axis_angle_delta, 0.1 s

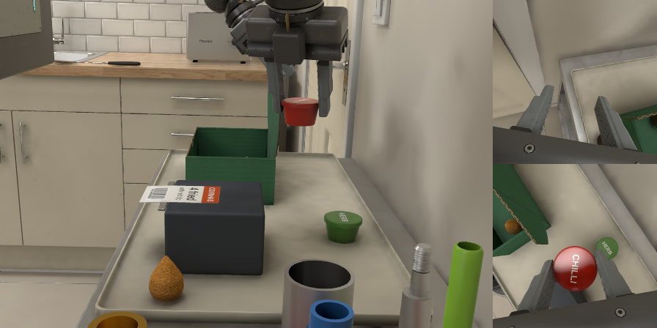R 564 -210 1029, 14 35 -93, 94 -35 1, 48. L 573 220 1021, 61 -27 -74, -41 -91 0, 52. Base. Camera 485 -919 1147, 2 96 -27, 100 -1 3

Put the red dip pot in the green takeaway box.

right position: -5.1 -0.3 -1.6; rotation: -0.02 0.10 -0.99 5.3; gripper: 4.6
left position: 0.0 0.0 0.0
base: 0.0 0.0 0.0
